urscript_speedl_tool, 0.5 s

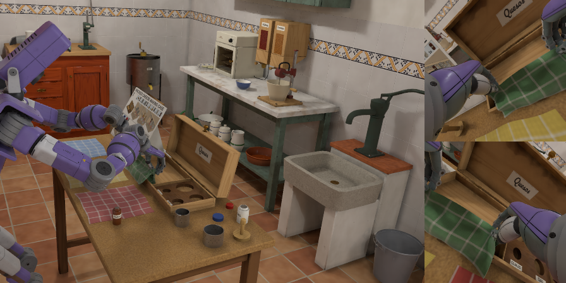R -195 807 1722, -2 100 2, 84 0 54, 0, tips 18 49 120, 21 62 126, 4 57 124, -12 55 121. L -298 793 1867, -2 100 2, -84 -1 -54, 0, tips 16 -57 121, 21 -70 125, 4 -65 125, -13 -63 122. Base. Camera 877, 3 35 93, 100 -8 0

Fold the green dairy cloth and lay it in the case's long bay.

speedl(in_tool([-0.002, 0.020, 0.050, -0.01, -0.04, 0.07]), a=5) # right
rq_move(255) # right
set_thumb([0.000, 0.000, 0.000]) # right
set_index([0.000, 0.000, 0.000]) # right
set_middle([0.000, 0.000, 0.000]) # right
set_ring([0.000, 0.000, 0.000]) # right
speedl(in_tool([0.000, -0.039, 0.069, 0.00, 0.04, 0.07]), a=5) # left
rq_move(255) # left
set_thumb([0.000, 0.000, 0.000]) # left
set_index([0.000, 0.000, 0.000]) # left
set_middle([0.000, 0.000, 0.000]) # left
set_ring([0.000, 0.000, 0.000]) # left
set_base([0.000, 0.000, 0.000])
